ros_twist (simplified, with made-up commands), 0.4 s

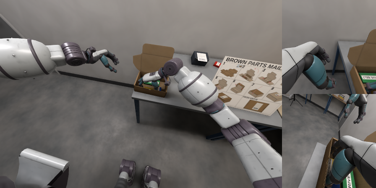R 608 61 816, -8 2 -100, 15 99 0, 86, tips 21 5 153, 30 111 155, 6 111 154. L 667 312 935, 14 -56 -82, -97 -24 0, 64, tips 22 -16 153, 30 -99 154, 6 -100 154. Base. Camera 203 16 1380, 53 13 -84, 23 -97 0

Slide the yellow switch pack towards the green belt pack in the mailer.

right_twist: {linear: {x: 0.000, y: 0.000, z: -0.021}, angular: {x: 0.00, y: 0.00, z: 0.00}}
right_gripper: {position: 0.086}
right_thumb: {thumb_x: 0.000, thumb_y: 0.000, thumb_z: 0.000}
right_index: {index_x: 0.000, index_y: 0.000, index_z: 0.000}
right_middle: {middle_x: 0.000, middle_y: 0.000, middle_z: 0.000}
left_twist: {linear: {x: 0.000, y: 0.000, z: 0.000}, angular: {x: 0.00, y: 0.00, z: 0.00}}
left_gripper: {position: 0.063}
left_thumb: {thumb_x: 0.000, thumb_y: 0.000, thumb_z: 0.000}
left_index: {index_x: 0.000, index_y: 0.000, index_z: 0.000}
left_middle: {middle_x: 0.000, middle_y: 0.000, middle_z: 0.000}
cmd_vel: {linear: {x: 0.000, y: 0.000}, angular: {z: 0.000}}
